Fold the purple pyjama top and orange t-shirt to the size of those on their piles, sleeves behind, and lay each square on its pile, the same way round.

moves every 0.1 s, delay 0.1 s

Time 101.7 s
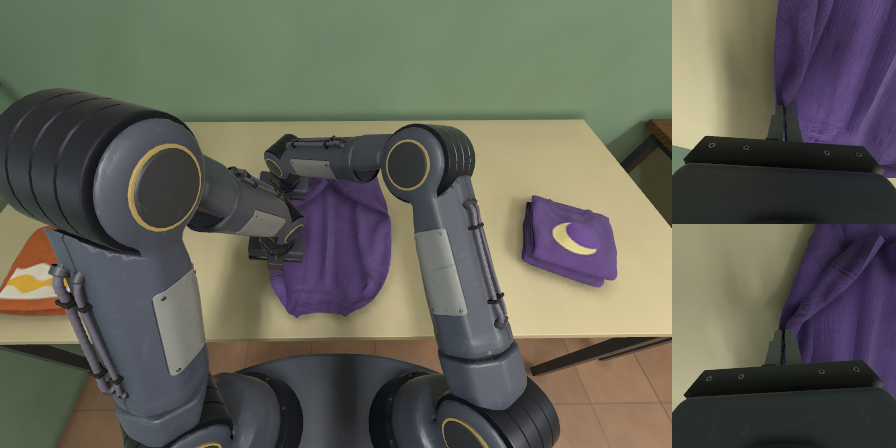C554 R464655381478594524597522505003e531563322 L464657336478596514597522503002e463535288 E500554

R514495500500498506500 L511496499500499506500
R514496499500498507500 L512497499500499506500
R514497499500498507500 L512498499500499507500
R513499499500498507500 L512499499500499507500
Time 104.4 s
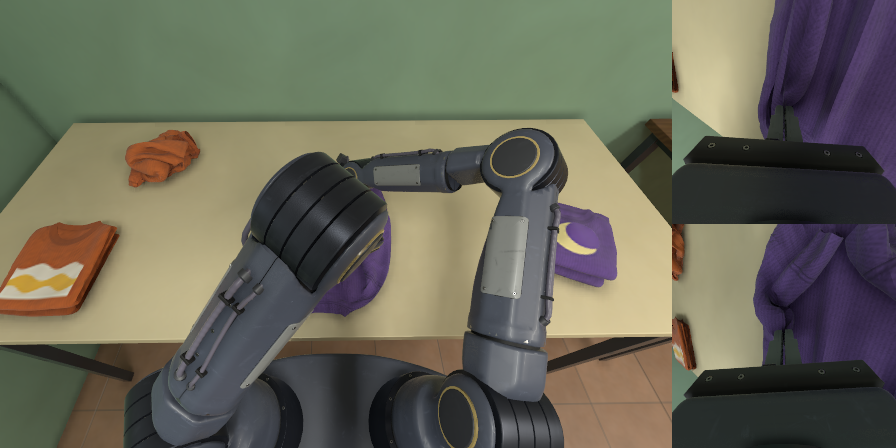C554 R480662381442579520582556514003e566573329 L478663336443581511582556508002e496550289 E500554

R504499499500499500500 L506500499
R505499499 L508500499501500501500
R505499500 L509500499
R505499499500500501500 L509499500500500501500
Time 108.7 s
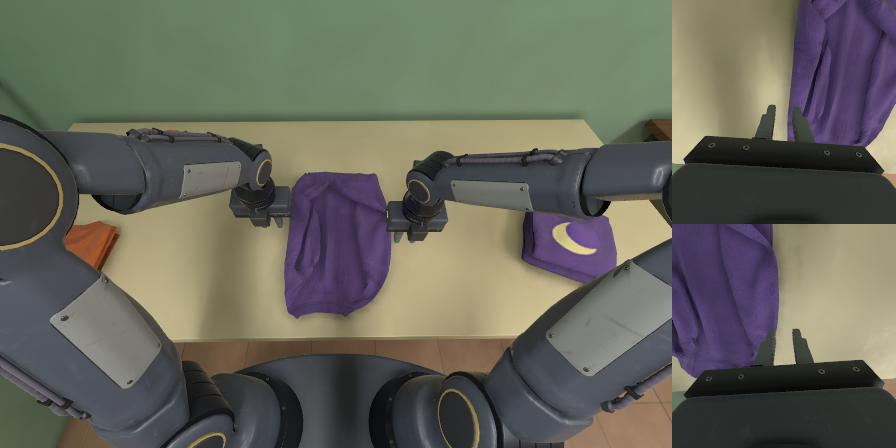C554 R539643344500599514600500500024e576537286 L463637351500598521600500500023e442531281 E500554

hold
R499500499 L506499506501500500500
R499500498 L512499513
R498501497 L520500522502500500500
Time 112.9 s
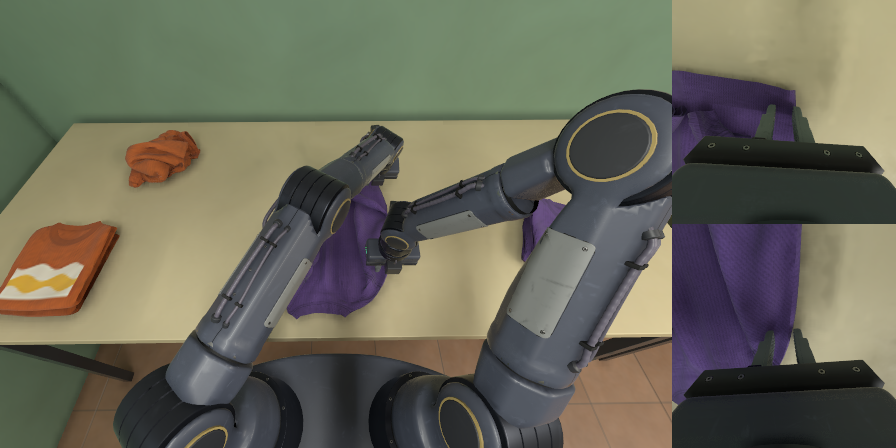C554 R530666337500599514600500500027e566544303 L528666411501593538600500499023e491586324 E500554

hold
hold
R499500499 L499500500
R499501499 L499502500
L499503500
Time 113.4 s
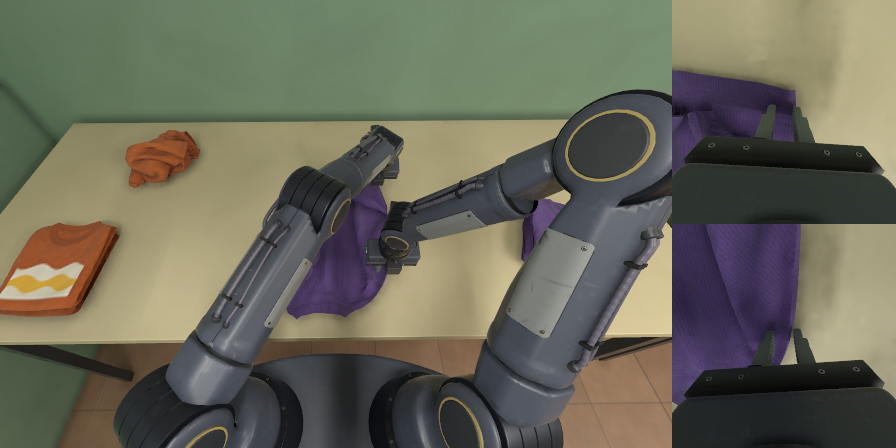C554 R530667338500599514600500499027e565544303 L528666411501593538600500499023e491586324 E500554

R500501500 L499502500
R500502500 L499503500
R499502500500500500495 L499503500500500500494
R498502500 L498503500
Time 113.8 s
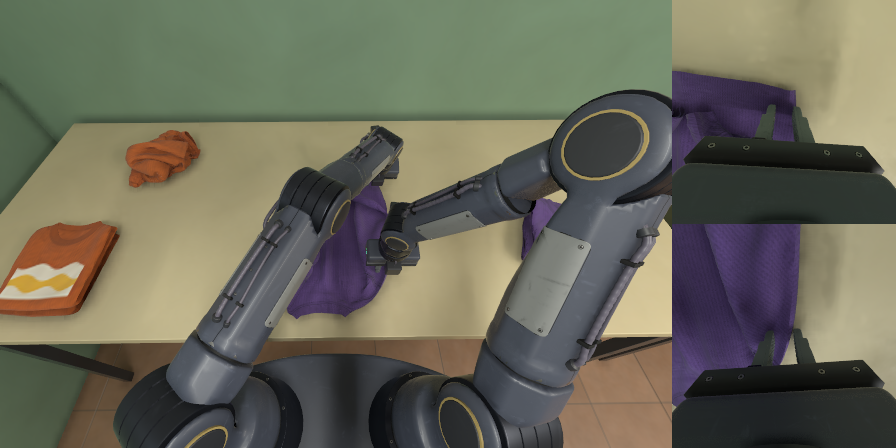C554 R530667338500599514600500499027e565544304 L528667412501592538600500499023e491587324 E500554

R497502500500500500489 L497502500500500500490
R496501499 L496502499
R497501499500500499492 L496503499500500500493
R496501499 L495503499
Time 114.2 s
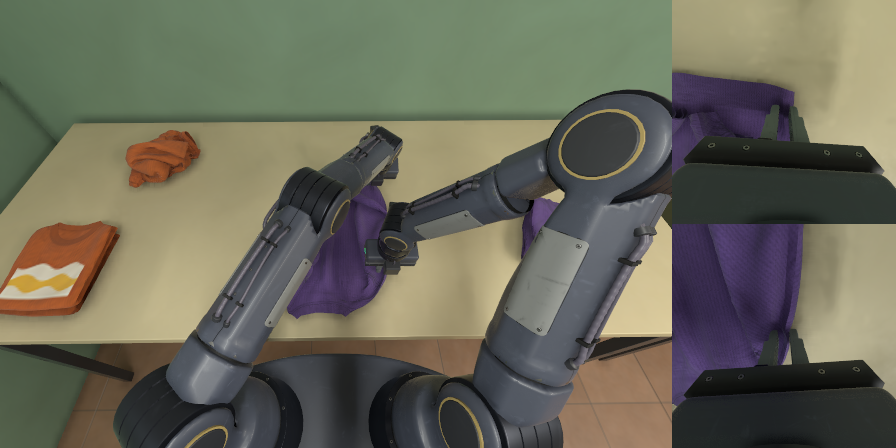C554 R529667338500599514600500499006e564544305 L527667412501592538600500499008e491586324 E500554

R497501499500500500495 L495503499500500500495
R496501499 L495503499
R496501499 L496503499
hold
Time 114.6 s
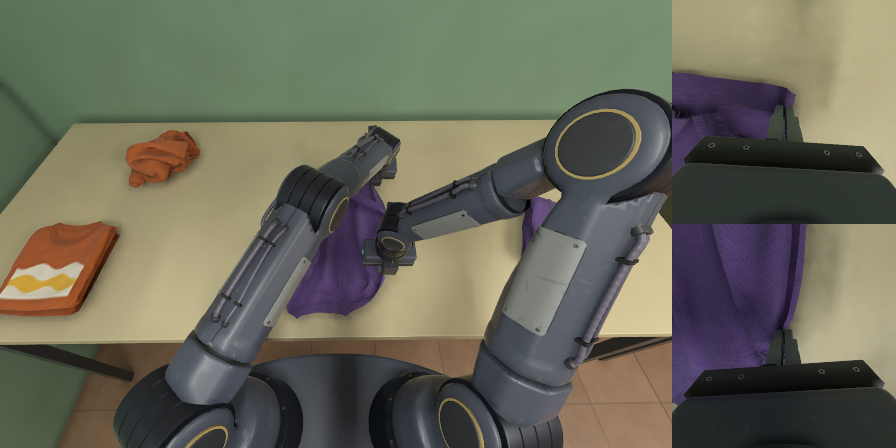C554 R528667338500599514600500499002e564544305 L526667412501592539600500499003e490586324 E500554

hold
hold
R499498500500500498500 L497500499499500500500
R498494499500500497500 L496497499499500498500
R496489499500500496500 L496492499499501497500
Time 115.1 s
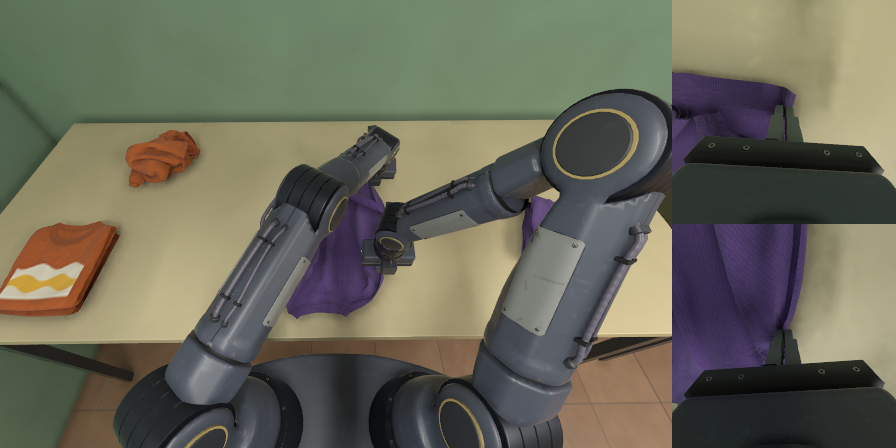C554 R527666338502599514600498499002e563544304 L526666411502593538600499499003e489585324 E500554

R496485499500500495500 L496488498500501496500
R495485499500500495500 L496487498500501495500
R494486499500501494500 L495487499500502495500
R492486500500501494500 L494488500499502495500
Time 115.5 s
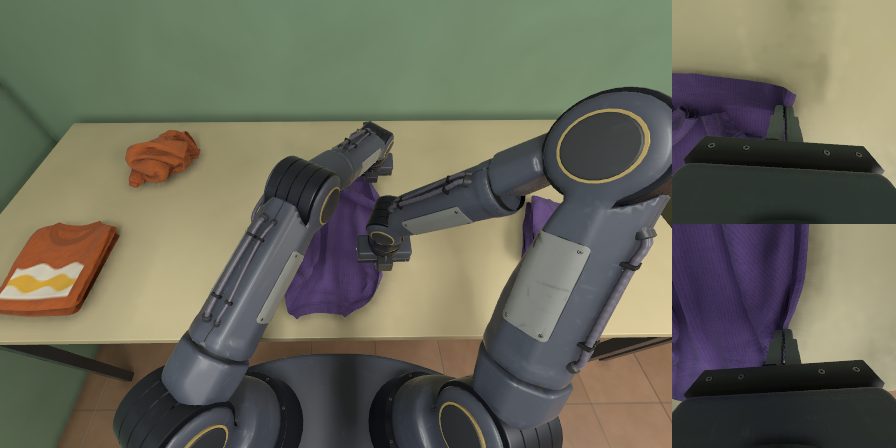C554 R526661338509599514600491499002e561542302 L524662411508593537600492497003e485579325 E500554

R491487499500501494500 L492489500500502494500
R490488499501501494500 L490489499500502494500
R488489499500501494500 L490489499500502495500
R487490499500500494500 L489491499500502495500
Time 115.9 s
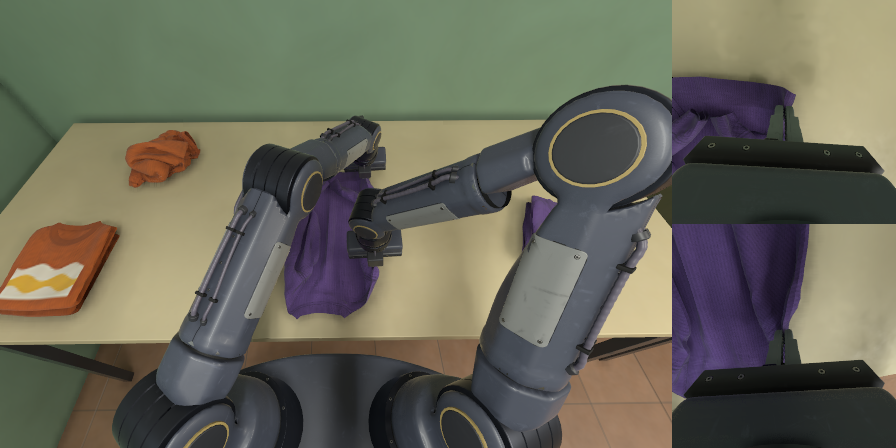C554 R522656338517598514599484498002e556541301 L521658411516592536599485494003e478574325 E500554

R486492499500500495500 L489493499500502495500
R486493499500501495500 L488493499500502494500
R485494499500501494500 L487494499500502494500
R485495499501501494500 L486495499500502495500
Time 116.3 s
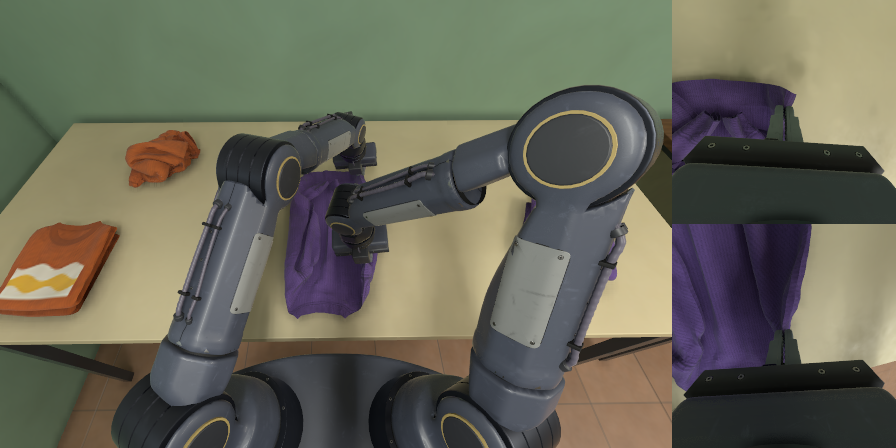C554 R516653338526596513597475497002e549541303 L516655411525590536597477491003e470570326 E500554

R485497499500501494500 L487496499500502495500
R485498499500501495500 L487498499500502495500
R484500499500501495500 L487500499500502495500
R485501499500500494500 L487500499500503494500
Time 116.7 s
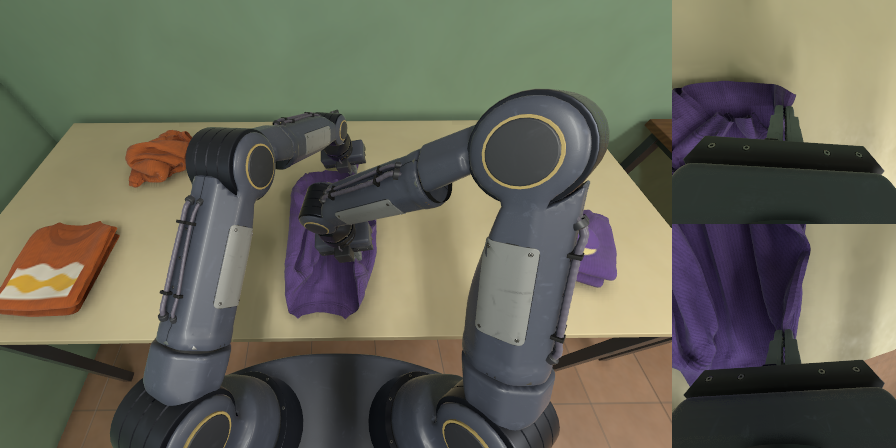C554 R509652338533593513594467495002e541543305 L511654411532588535595470489003e461568327 E500554

R485502499500500494500 L487500499500503494500
R485503499501501494500 L487502499500502494500
R486504499501501494500 L488503499500502495500
R486506499500501494500 L488504499500502494500
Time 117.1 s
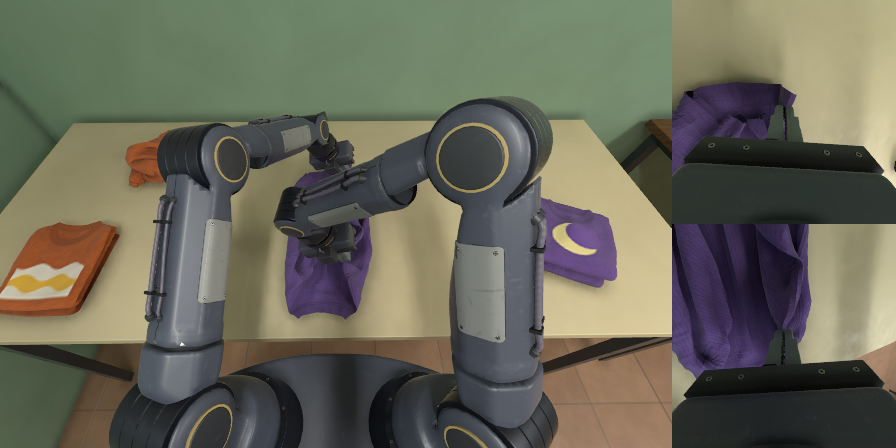C554 R504653338541590513591460494002e532547307 L506655411540585534592463486003e452569329 E500554

R487508499500501494500 L490505499500502494500
R489510499500501494500 L491508499500503494500
R492511499500501493500 L492509499501503494500
R493512499500501493500e480518508 L494510499500502493500
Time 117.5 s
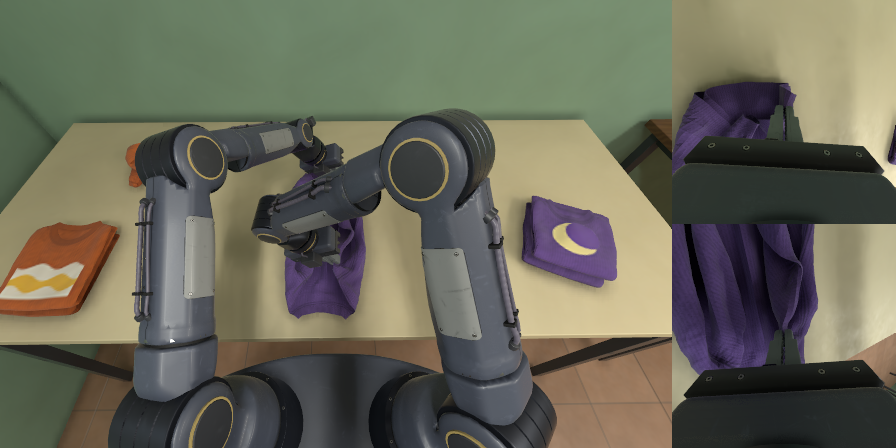C554 R498658338550586512587450493002e522553310 L501659411549581532587454482003e443573330 E500554

R494512499500501493500 L495510499500502493500
R497511499500500495500 L497509499500502495500
R499509499501500496500 L498506499501502496500
L500502499
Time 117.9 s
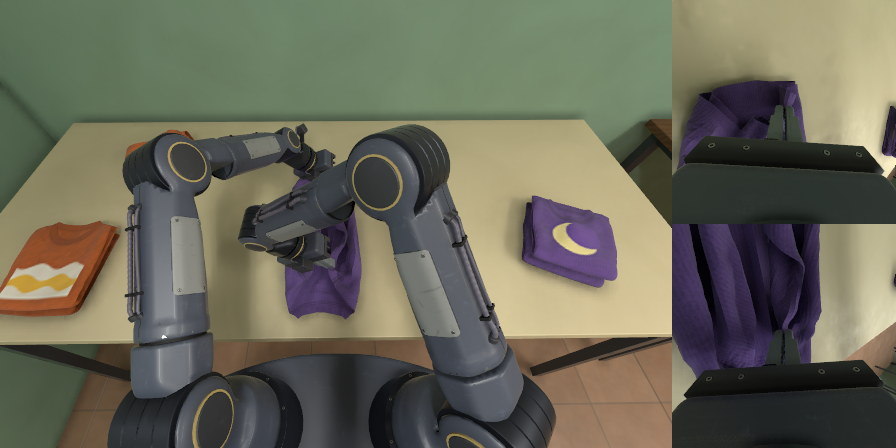C554 R497662337557582511582444493002e515559311 L500662411556577530583448480003e436578332 E500554

hold
hold
hold
hold
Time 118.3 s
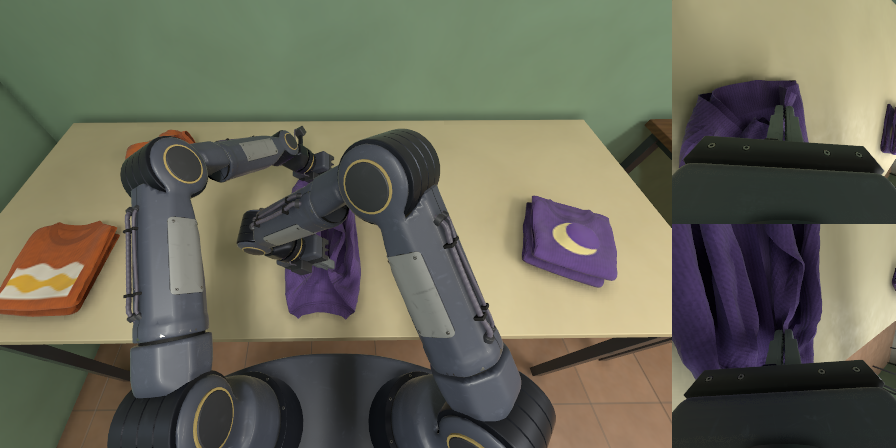C554 R497663338557581512582443492002e515559312 L500663411557576531582447479003e436579332 E500554

hold
L501499499
R501499500 L502499499
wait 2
R501500499
hold
R501500499499500500510 L501499499500500500510
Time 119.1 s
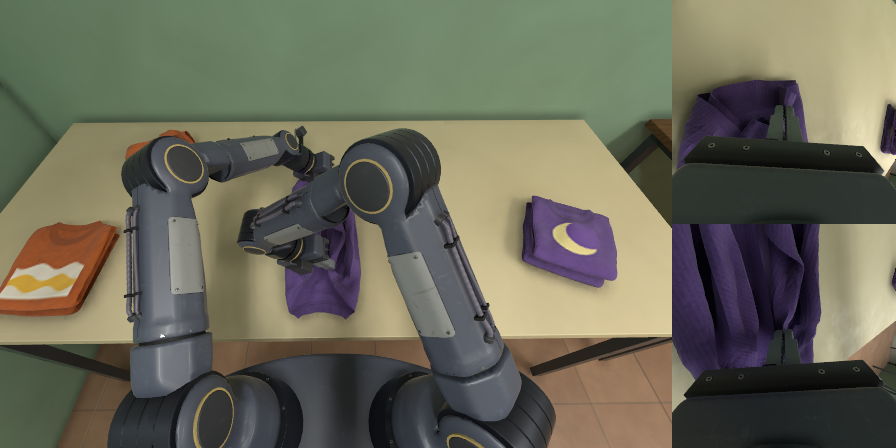C554 R497663338557581512582443492002e515559312 L500663411557576531582447479003e436579332 E500554

R500499499499500500506 L500499499500500500506
R499499499500500500511 L500498499500500500511
R499498499
R499498499500501500513 L500497498500500500517
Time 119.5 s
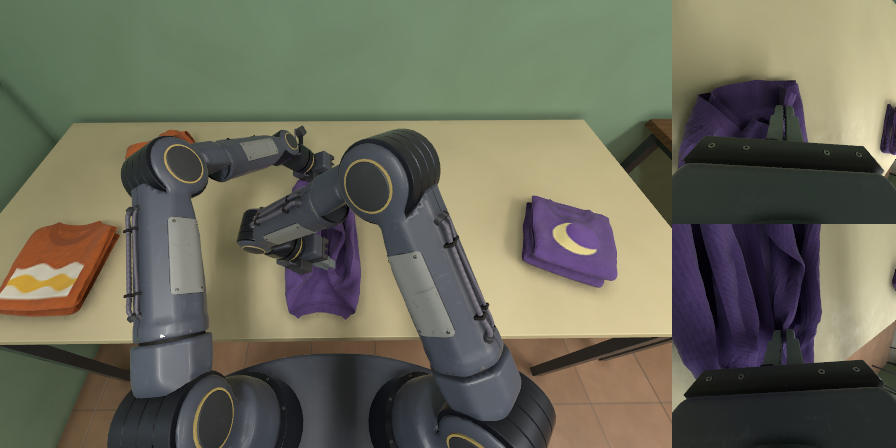C554 R496662338558581511582443492006e515559312 L500662411557576531582447479013e436579332 E500554

hold
L500498499
hold
hold
hold
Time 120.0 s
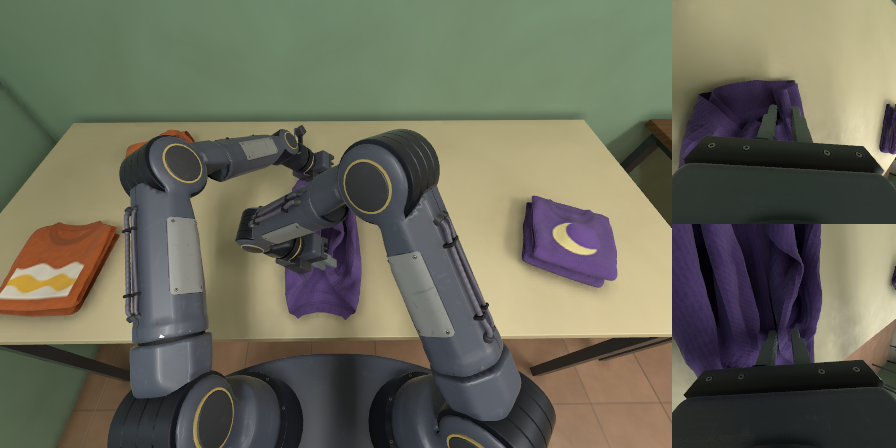C554 R496662338558581511582443492019e515559312 L500662411557576530582447479020e436578332 E500554

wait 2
R495489499500499503503 L496488498500500502503
R491477499500498507505 L491478497500499504505
R491470498500497510500 L485470493500499507500
R495470498500496511500 L480471489499500509500
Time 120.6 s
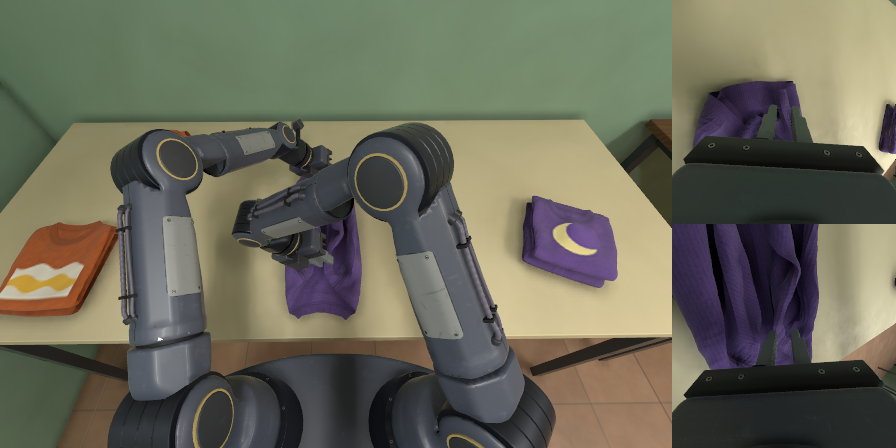C554 R493655337550586512587450494021e520554309 L496655410553579531585451480025e436571329 E500554

R503474498498494511500 L474473483498502510500
R511479497497493509500 L471479476496503510500
R518482496497492508500 L469482468495504510500
R522484495497492508500 L469484462495505510500
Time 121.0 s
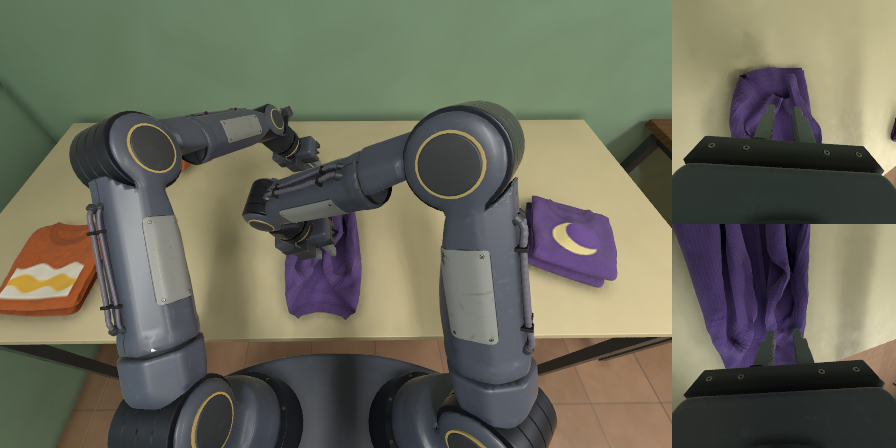C554 R498644336535593514593464506024e534545305 L482644399540588524591464478025e435559320 E500554

R526486494497492509500 L468486457496505510503
R528488494497492509503 L468488454495505511500
R529491494497492508500 L469491452495505511500
R527494494497492507500 L473494454495505510500
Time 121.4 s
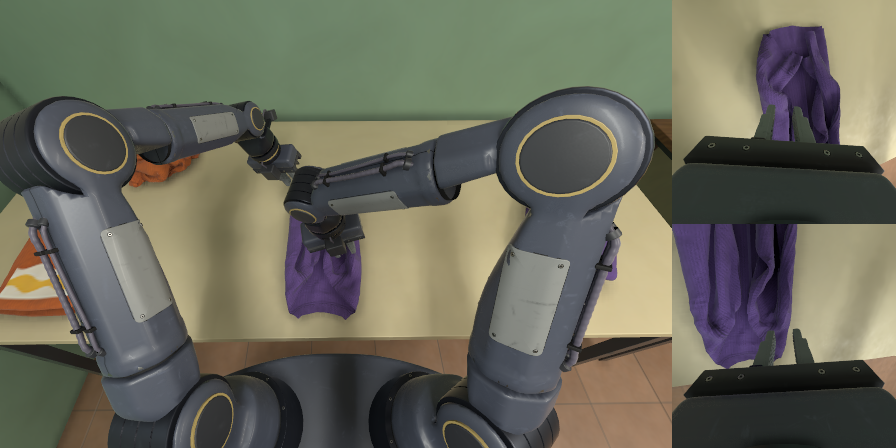C554 R507640335523597513595475517024e551538298 L470640383530594517593475474025e431547307 E500554

R525496494496490507500 L475497454495507510500
R522498494496489507500 L479498455496509510500
R521499495496488505500 L481499455497511509500
R521500494495486504500 L482500454497513508500
